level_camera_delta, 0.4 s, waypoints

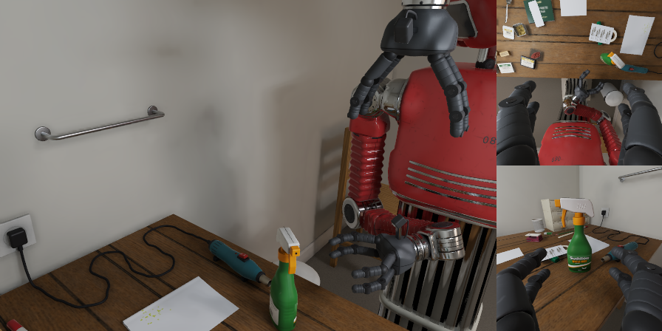R 217 483 651, -97 14 -18, -18 -1 98, 97, tips 19 -57 146, 18 57 146, -18 57 146, -18 -57 146. L 238 128 533, 0 100 0, -77 0 64, 126, tips 18 74 147, 18 -74 147, -18 -74 147, -18 74 147. Camera 614, 0 37 93, 100 -1 0

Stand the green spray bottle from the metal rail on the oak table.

R499501500500500500501t500500500i500501500m500500500r500500500 L500500500
